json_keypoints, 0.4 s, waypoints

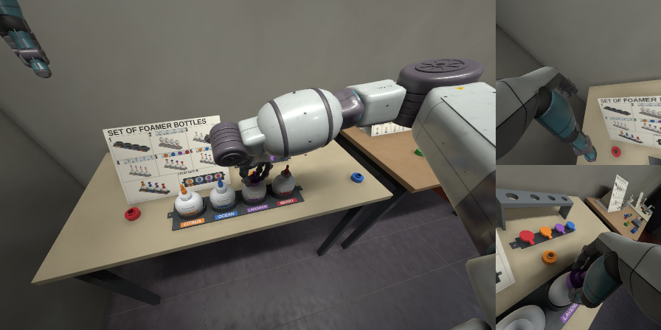R 606 -146 123, 1 1 -100, 44 -90 -1, 39, tips 21 26 153, 34 86 154, 8 87 154. L 699 300 502, -2 0 -100, -85 -52 1, 119, tips 21 14 152, 30 -130 154, 6 -130 154. Base. Head -14 44. Camera 213 -20 582, 70 -18 -69, -25 -97 0
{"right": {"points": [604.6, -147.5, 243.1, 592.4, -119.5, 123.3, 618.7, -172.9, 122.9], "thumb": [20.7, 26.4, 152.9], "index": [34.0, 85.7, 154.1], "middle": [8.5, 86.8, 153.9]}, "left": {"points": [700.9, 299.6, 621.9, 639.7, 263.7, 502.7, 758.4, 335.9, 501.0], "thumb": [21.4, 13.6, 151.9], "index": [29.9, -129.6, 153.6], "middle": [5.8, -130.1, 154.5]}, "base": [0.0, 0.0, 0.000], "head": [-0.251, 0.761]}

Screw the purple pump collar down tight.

{"right": {"points": [606.4, -147.4, 243.1, 597.8, -118.9, 123.2, 614.0, -175.2, 123.0], "thumb": [20.8, 25.3, 152.9], "index": [34.7, 85.9, 154.2], "middle": [8.5, 86.8, 154.0]}, "left": {"points": [701.5, 299.8, 621.6, 640.3, 263.7, 502.5, 759.0, 336.0, 500.7]}, "base": [0.1, -0.1, 0.000]}
